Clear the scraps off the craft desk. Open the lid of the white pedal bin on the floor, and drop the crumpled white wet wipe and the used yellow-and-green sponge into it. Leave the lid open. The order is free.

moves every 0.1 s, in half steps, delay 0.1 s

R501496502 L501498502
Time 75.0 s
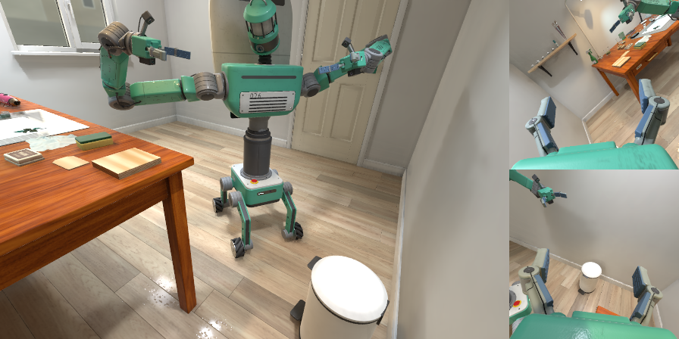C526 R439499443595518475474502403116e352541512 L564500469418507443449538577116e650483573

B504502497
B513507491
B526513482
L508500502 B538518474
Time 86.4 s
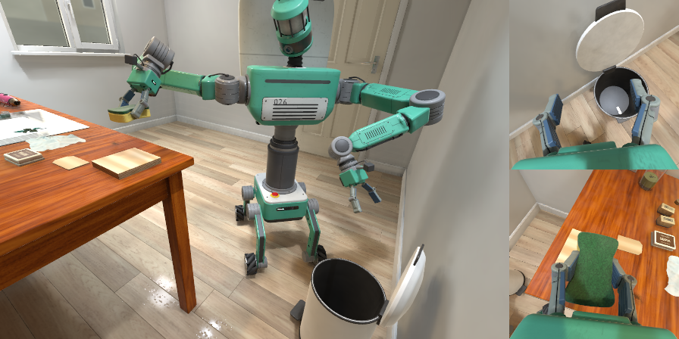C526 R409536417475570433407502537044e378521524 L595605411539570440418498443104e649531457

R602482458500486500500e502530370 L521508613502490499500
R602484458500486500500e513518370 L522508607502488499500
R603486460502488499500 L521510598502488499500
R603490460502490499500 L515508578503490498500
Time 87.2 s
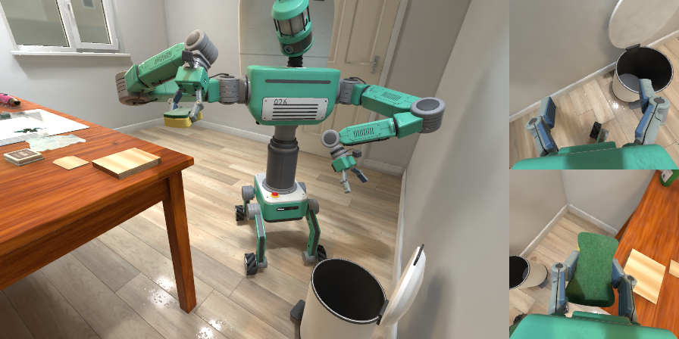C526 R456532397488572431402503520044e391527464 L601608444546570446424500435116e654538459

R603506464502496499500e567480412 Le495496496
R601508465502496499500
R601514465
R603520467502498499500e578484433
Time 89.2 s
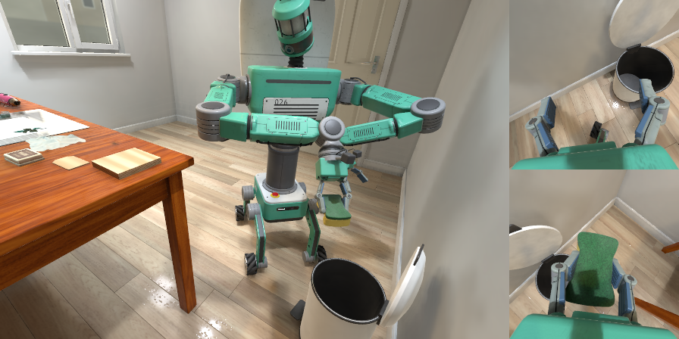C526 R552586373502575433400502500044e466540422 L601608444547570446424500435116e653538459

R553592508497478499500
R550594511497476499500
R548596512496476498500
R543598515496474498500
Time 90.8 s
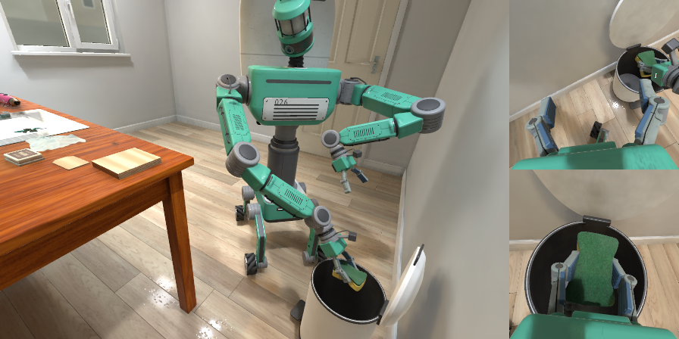C526 R584659384550567445426500433056e488578437 L602608444547570446424500435116e653538459

R498498501500500500540
R497498499500500500538
hold
hold
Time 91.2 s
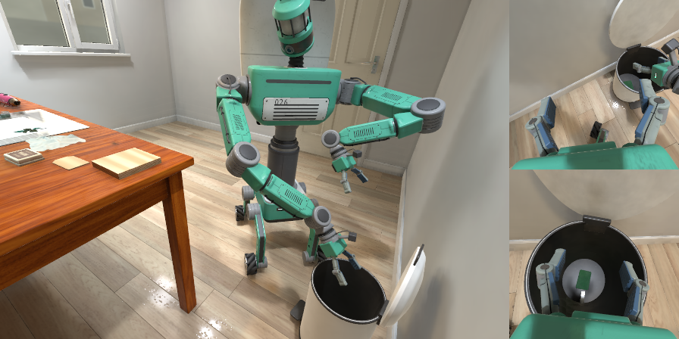C526 R583660384550567445426500433084e488578437 L602608444547570446424500435116e653538459

hold
hold
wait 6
R497496499 L497498502
hold
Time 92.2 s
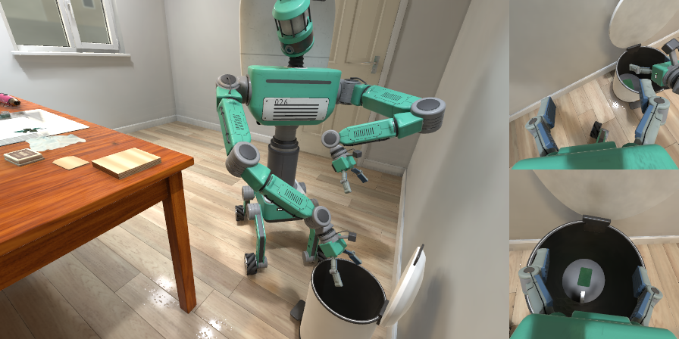C526 R583660384550567445426500433116e488578437 L602608444547570446424500435116e653538459

hold
L498496501
hold
R497494499500500500468
R487480487500498500500
R474462474503496501500
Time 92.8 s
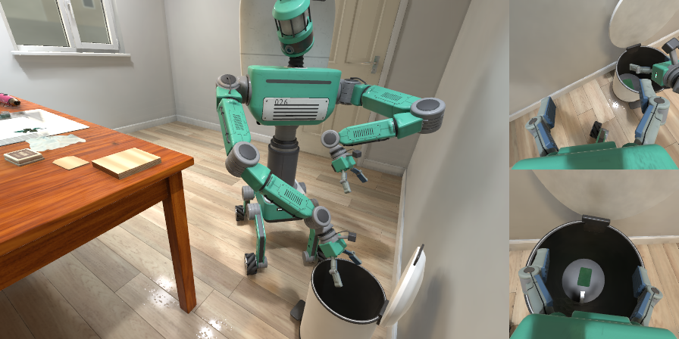C526 R583659384550567445426500433116e486577436 L601608444547570446424500435116e653538459

R459440460504496502500
R449426450502494503500
R441420450502494503500
R436420453504496502500
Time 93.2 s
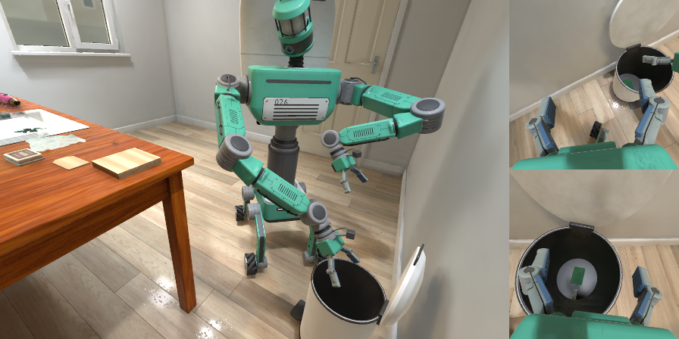C526 R575648376551568447428500431116e479567429 L601608444547570446424500435116e653538459

R432418461505496504500
R428418466
R425418472502500503500e436422486
R422420479502502503500
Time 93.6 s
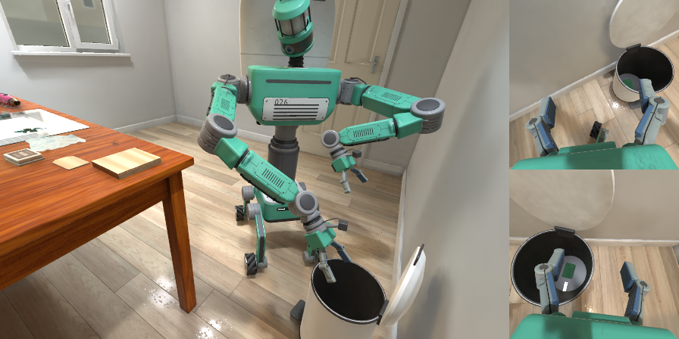C526 R561631367550570450430500429084e466549423 L601608444547570446424500435116e653538459

R419420486502504503500
R417422489504504502500
R414426496504506502500
R413426502502508503500
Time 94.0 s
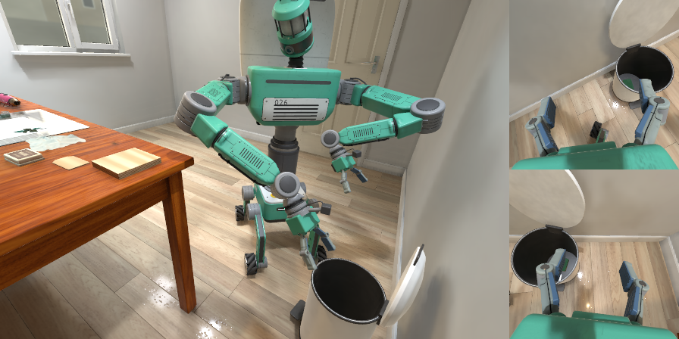C526 R543614363548572450428500430084e451533423 L601608444547570446424500435116e653538459

R410430508502508503500
R411430513502508503500
R409434518502510503500
R410434520501512502500
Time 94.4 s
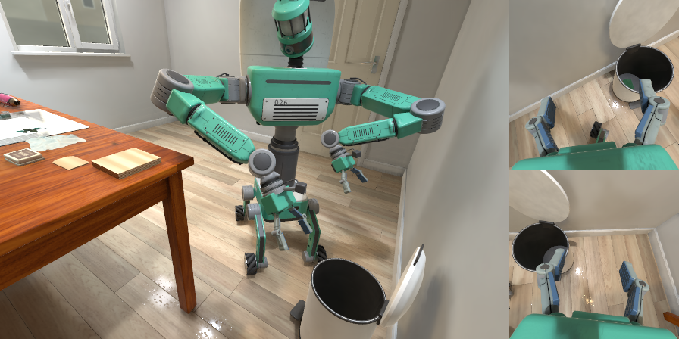C526 R521597364543574448424499436084e430517431 L601608444547570446424500435116e653538459

R408438524501514502500
R408440526501514502500
R407442529501514502500e427480557
R407444534501516502500e426488562
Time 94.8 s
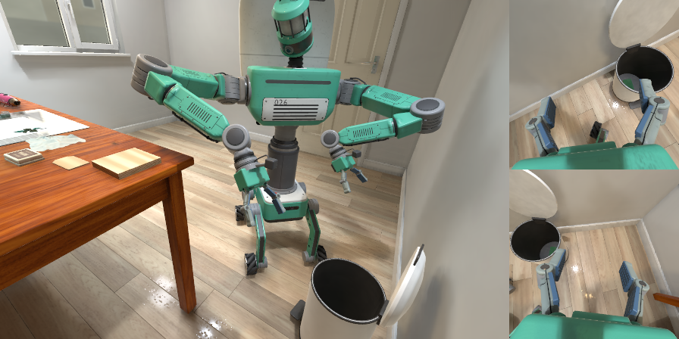C526 R501584369537574444417499444084e412511443 L601608444547570446424500435116e653538459

R409446535501516502500e429494567
R408446538501516502500e432500572
R406450539501518502500e433510577
R407450541501520502500e435520580
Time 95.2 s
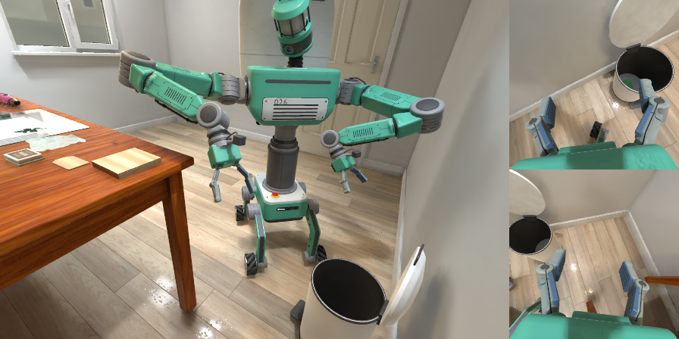C526 R483574376531574441412499452084e400511455 L601608444547570446424500435116e653538459

R407454544501520502500e442532580
R405456545501520502500
R403456546499522503500
R405458548499522503500
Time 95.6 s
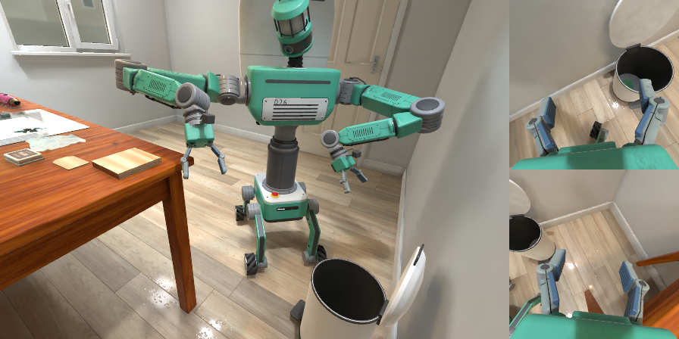C526 R463565385522574437406499466084e386518474 L601608444547570446424500435116e653538459

R405460548501522502500
R406462549501524502500
R406462549499524503500
R404464550499524503500
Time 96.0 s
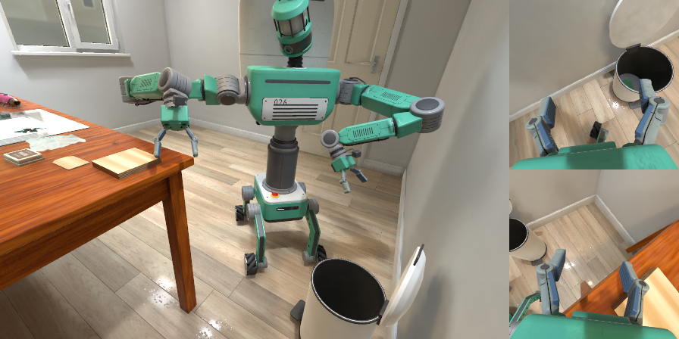C526 R440556397510574434401498483084e379538495 L601608444547570446424500435116e653538459

R402466551500526500500
R401468552500528500500e503556556
R401470552499528503500
R403472553499528503500
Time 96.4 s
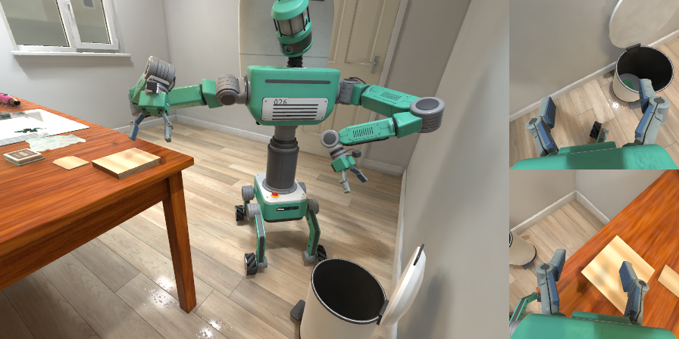C526 R421550407499574432400499499084e379549505 L601608444547570446424500435116e653538459

R401474552499528503500
R399476554498530501500
R399478554498532501500
R398480552499532503500
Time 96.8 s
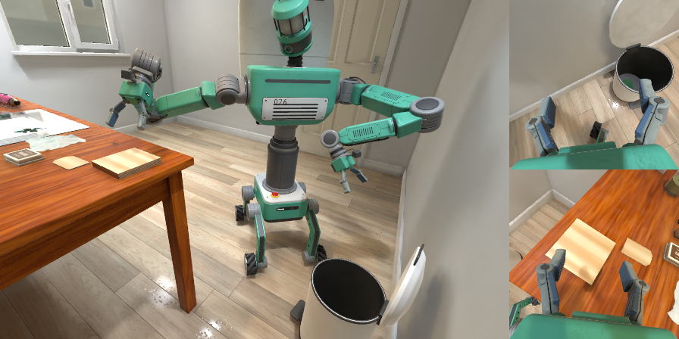C526 R397544419484572433403499522084e382560516 L601608444547570446424500435116e653538459

R398482552499534503500
R395486551498536501500
R394488550498536501500
R395492547498536504500
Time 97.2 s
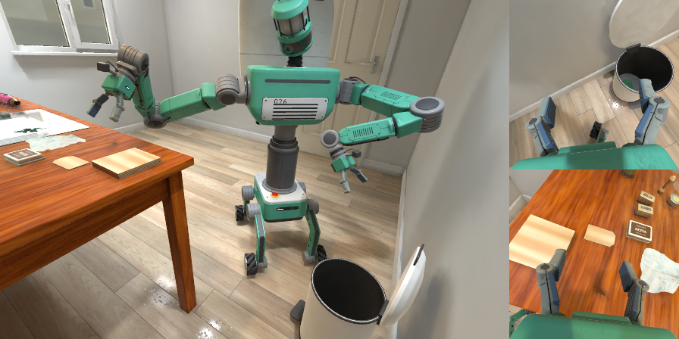C526 R375542430468572438411499545084e384564521 L601608444547570446424500435116e653538459

R393496545498538504500
R394500542497540502500
R399506535497542502500
R401512528498542504500
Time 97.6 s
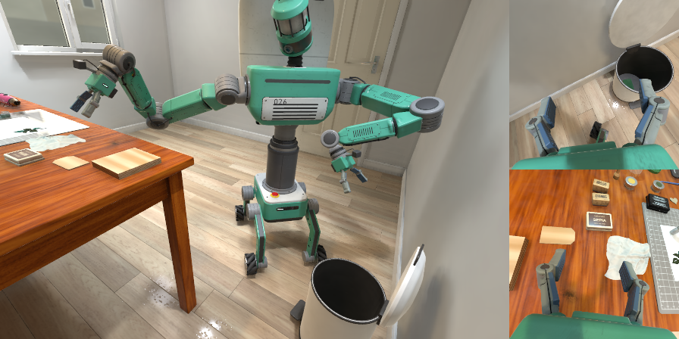C526 R355542438454570446424499565084e385565524 L601608444547570446424500435116e653538459

R406516520498540504500
R414518515495538503500
R431514511498532504500
R449510509498524504500
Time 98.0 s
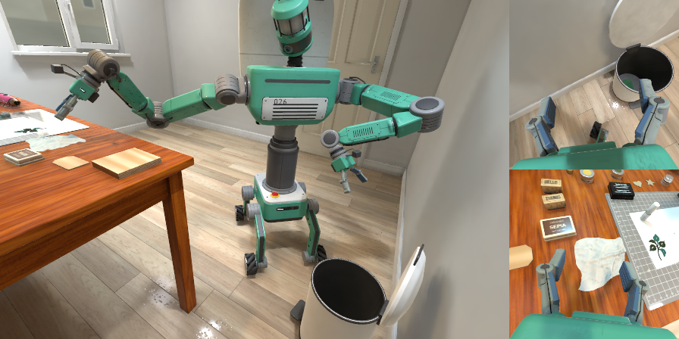C526 R335546442439569460445500584084e384565524 L601608444547570446424500435116e653538459

R473504506499514503500
R491498504
hold
hold
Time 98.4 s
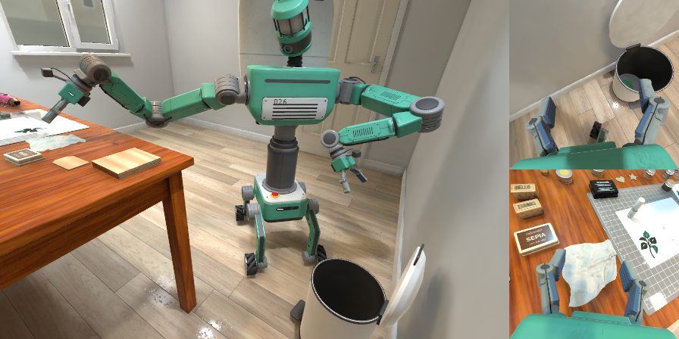C526 R328548443434568467455500589084e384564524 L601608444547570446424500435116e653538459

hold
hold
R502494503
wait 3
R498516501
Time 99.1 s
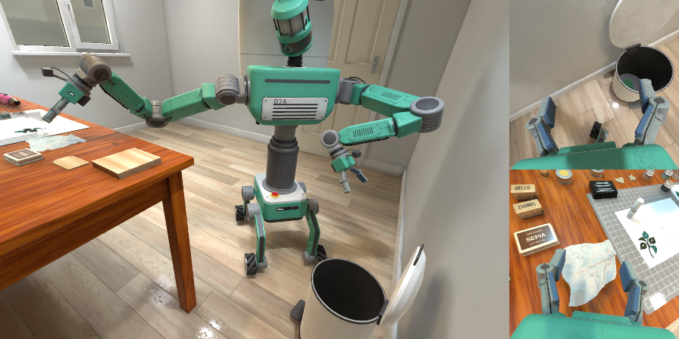C526 R328548443434568467455500589084e384564524 L601608444547570446424500435116e653538459

R492538498
R486556497
R486560497
R489550498498500501500
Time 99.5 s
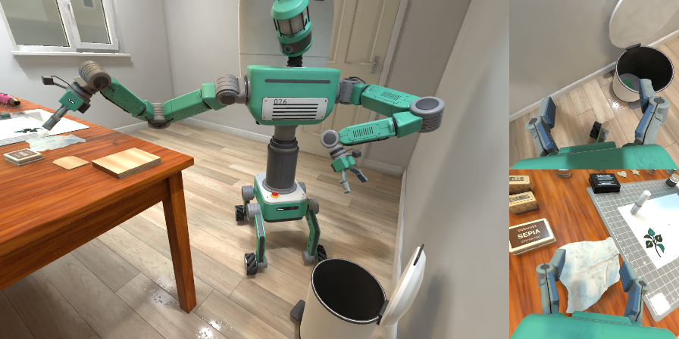C526 R325558442434568467455500590084e386568527 L601608444547570446424500435116e653538459

R493538497
R494528499
R494524499
R497512499
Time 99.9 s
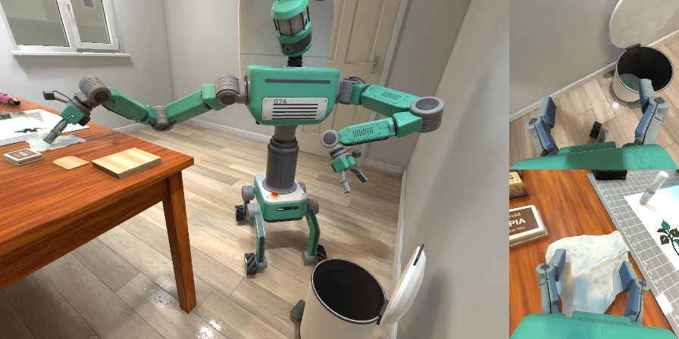C526 R323567441434567467456500590084e387570528 L601608444547570446424500435116e653538459

hold
R501498502499500498490
R501498502499500498490
R501498502500500500490
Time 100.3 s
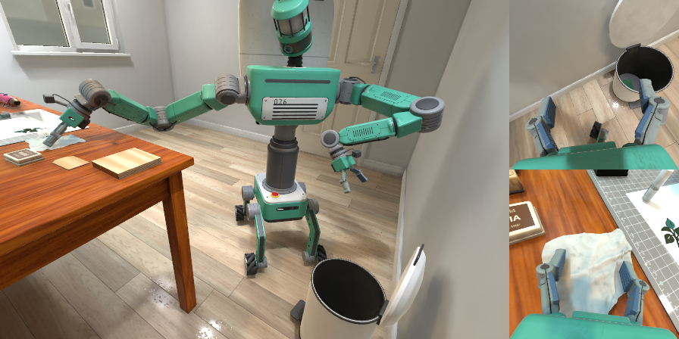C526 R323568441434567467455501590084e387570528 L601608444547570446424500435116e653538459

hold
R501498502500500500490
R499500503499500498490
R501500502499500498490
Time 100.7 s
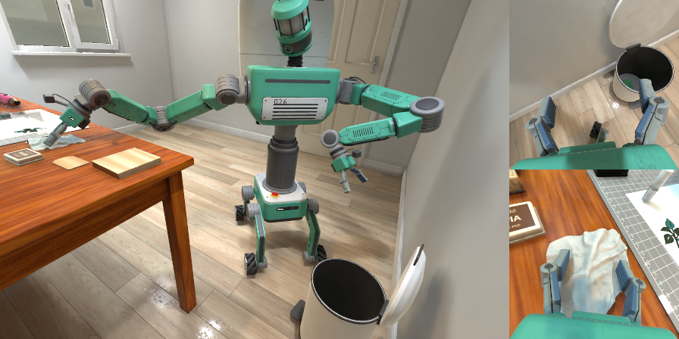C526 R323567441433567467455500590074e387570528 L601608444547570446424500435116e653538459

R501500502500500500490
R501500502500500500490
R501500502499500498490
R501500502499500498490
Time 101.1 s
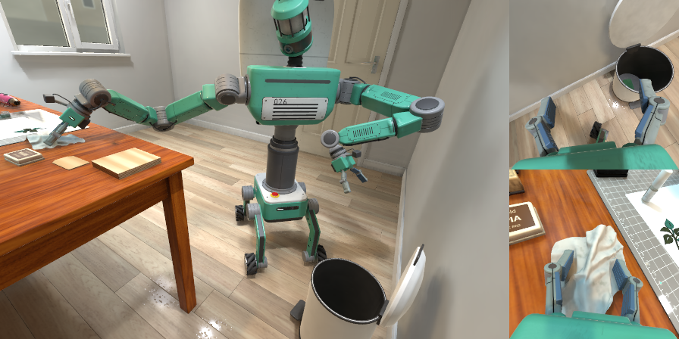C526 R323567441433567467455500589064e387570528 L601608444547570446424500435116e653538459

R501502502501500497490
R501502502502500499490
R499502503500500500490
R499502503499500498490
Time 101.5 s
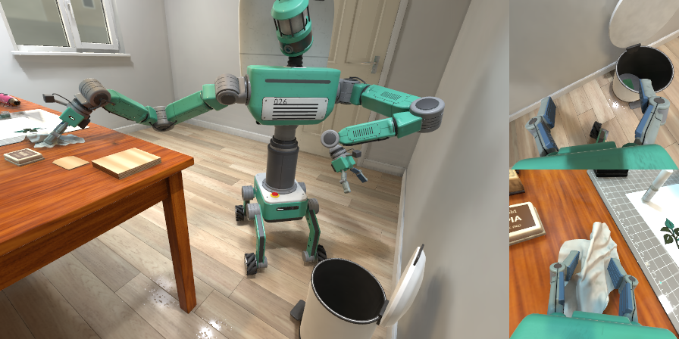C526 R323567441434567467455500589045e387570528 L601608444547570446424500435116e653538459

R499502503499502498490
R501502502500502500490
R501502502502500499490
R499502503502500499490
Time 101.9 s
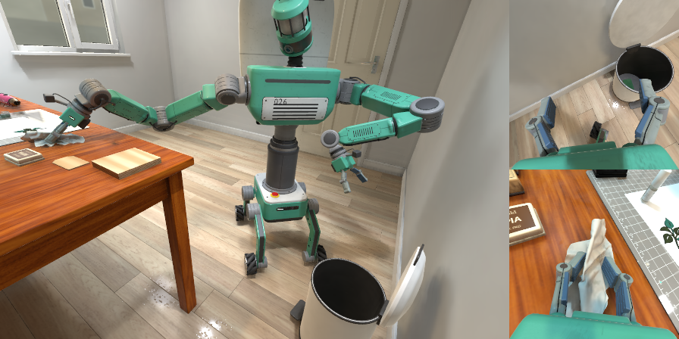C526 R323567441433567467456500590026e387570528 L601608444547570446424500435116e653538459

R499502503499500498490
R501502502499500498492
R501502502502500499493
hold
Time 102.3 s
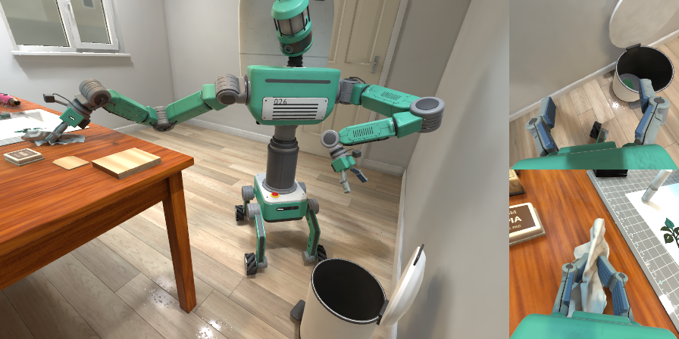C526 R323567441434567467456501590006e387570528 L601608444547570446424500435116e653538459

R499502503500500500495
hold
hold
R499500503
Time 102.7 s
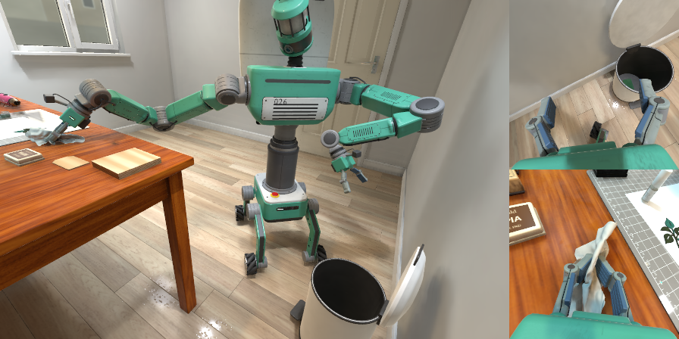C526 R323567441433567467456501590003e387570528 L601608444547570446424500435116e653538459

R499492503
R501482502
R506460501
R510440501
